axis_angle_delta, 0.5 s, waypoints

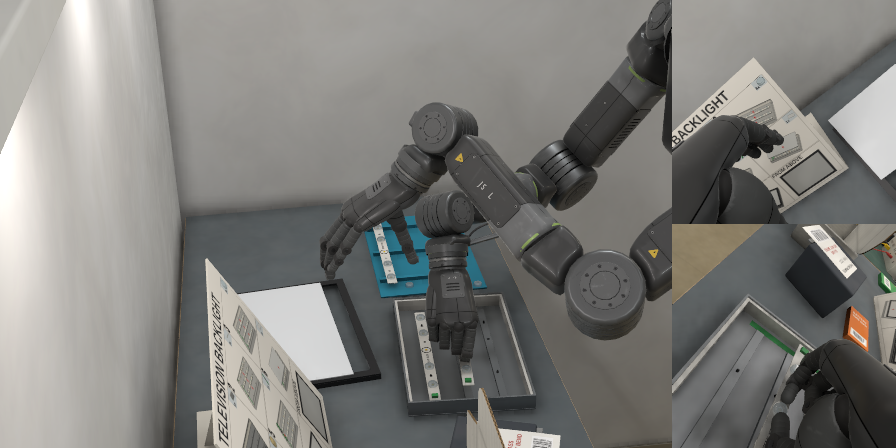R 411 -4 831, 0 -3 -100, 5 100 -3, 4, tips 18 33 107, 18 57 108, 6 45 63, -10 43 55, -22 42 51. L 553 65 1053, 0 0 -100, -100 0 0, 96, tips 15 12 123, 21 -106 124, 4 -106 125, -13 -107 122, -28 -104 102. Base. Camera 685 1439 1827, -5 -89 -46, -99 9 -5

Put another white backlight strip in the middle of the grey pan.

right position: 0.1 -0.2 0.0; gripper: 0.0; thumb: 0.0 0.4 -0.3; index: 0.1 -0.6 -0.4; middle: 0.0 -0.1 0.1; ring: 0.0 0.0 0.0; little: 0.0 0.0 0.0
base: 0.0 0.0 0.0
